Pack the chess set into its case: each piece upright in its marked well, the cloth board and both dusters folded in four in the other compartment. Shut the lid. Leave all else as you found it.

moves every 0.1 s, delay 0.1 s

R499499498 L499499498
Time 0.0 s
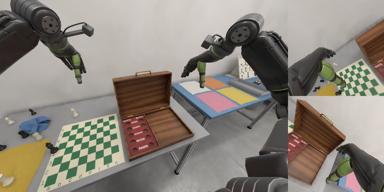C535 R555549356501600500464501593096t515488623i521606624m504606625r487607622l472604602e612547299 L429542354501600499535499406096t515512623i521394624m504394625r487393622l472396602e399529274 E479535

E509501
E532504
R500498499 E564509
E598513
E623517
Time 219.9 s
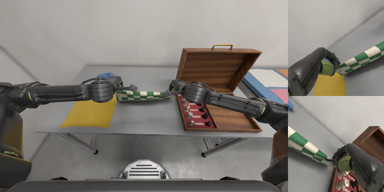C549 R541607350498596529494471595000t517544622i524558624m505555623r490543556l478542551e616566283 L466596344499596529506529404000t516455622i523446624m505447623r490457556l478459551e391557297 E500549

R501510487 L500515484501499500500
R501510487500499500500 L500516484500498500500i498511495e501509501
R501509488500498500500 L500516484e503508501
R501510488 L500516484500499500500e504508501
R500510488500499500500 L500516484500499500500e503511500
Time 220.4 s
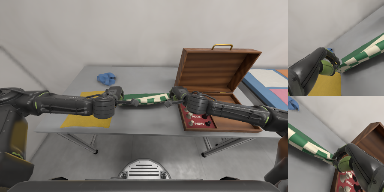C549 R542613344497595530491470595000t517544622i524558624m505555623r490543556l478542551e618569280 L466605336497595530508530405000t516455622i524447624m505447623r490457556l478459551e392562297 E500549

R500511487500499500500 L500516485500498500500e503512501
R500510489500499500500 L500517485
R500510490500498500500 L500518486500499500500
R500510490 L500518487500499500500
R500511490500499500500 L500519488500499500500
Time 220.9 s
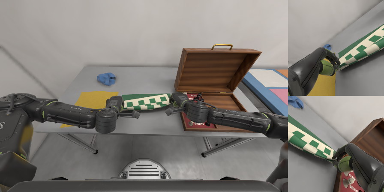C549 R542618338497595530489470595000t517544622i524558624m505555623r490543556l478542551e619571276 L466615329497595530511530405000t516455622i524447624m505447623r490457556l478459551e394569297 E500549

R500511491500499500500 L500519487500499500500
R500510492500499500500 L499518488500498500500
R500508493500499500500 L500514490
R500506494 L500510493e503505500
L499505495
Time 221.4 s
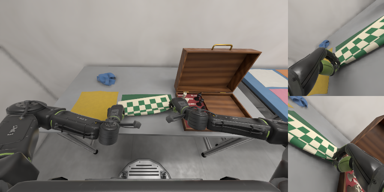C549 R542624334496595530487470595000t517544622i523558624m505555623r490543556l478542551e620573274 L466624323496595530513530405000t516455622i524447624m505447623r490457556l478459551e396576296 E500549

hold
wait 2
Rt501515494i498491497m500493497 Lt502482492i497509496m500508496
R500498498t500513495i498492498m500494498 L500498499t501494498i498503499m500502499r500500503l500500502
Rt500508497i499494498m501497499r500499502l500499501 Lt500507502i499496501m501495501r500501504l501503505
R500498498t499496500i500500499m501503500r500498507l501499503 L500498499t499514502i500492501m501491501r500502505l500502504
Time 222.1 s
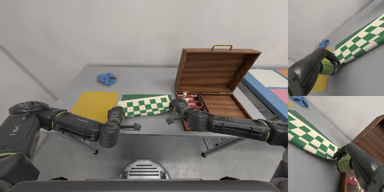C549 R542625334496595530487470595000t517544622i523558625m506555624r490542556l478542551e620574274 L466625322496595530513530405000t516456622i523445625m506446624r490458559l478460554e396576296 E500549

Rt498488502i501504500m501507501r500498506l501498507 L499498498t499516503i500491501m501490502r500501503l500501503
R499498499t498486503i500506501m500509502l501499504 L499497498t500510501r500500502
R499497498t499488502i500507501m500508502r500500502 Lt500505500i500496500m500496500r500500502l501500502
Rt500492500i500506500m500506500r500500502l500500502 L500498499t500504500i500496500m500496500r500500502
Ri500504500m500504500r500500502 Lt500504500m500496500r500500502l501500502
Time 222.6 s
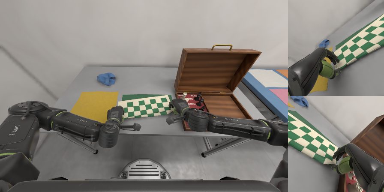C549 R542624333496595530487470595022t515528625i523565625m506566625r490541563l479540557e620573274 L466624322496595530513530405022t515471624i523435625m507435625r490459563l479461558e396576296 E500549

R499498499t500496500i500504500m500504500r500500502 L500498498t500505500i500495500m500495500r500500502
Rt500496500i500504500m500504500r500500502l500500501 L500498498t500504500l500500502
R499497498t500494500i500505500m500505500 L500498498t500505500i500495500m500496500l500500501
Lm500497500r500501501
R500498498l501499501 L500498499
